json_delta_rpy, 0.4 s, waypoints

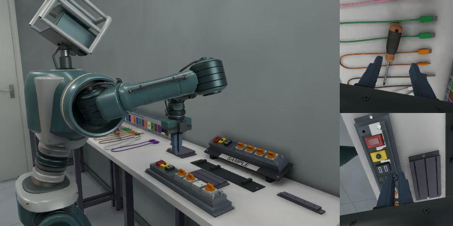R 370 -158 965, 0 0 -100, 100 0 0, 8. L 460 590 963, 1 -1 -100, 96 -29 1, 50. Base. Camera -197 -939 1288, 56 81 -18, 82 -57 -1

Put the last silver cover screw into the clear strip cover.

{"right": {"position": {"x": -42.7, "y": 73.6, "z": -21.0}, "rotation": {"roll": 0.2, "pitch": 0.1, "yaw": 0.0}, "grip": 0.00}, "left": {"position": {"x": -0.1, "y": -0.1, "z": -0.2}, "rotation": {"roll": 0.0, "pitch": -0.1, "yaw": -0.1}}, "base": {"forward": 0.0, "left": -0.1, "turn_left": 0.0}}
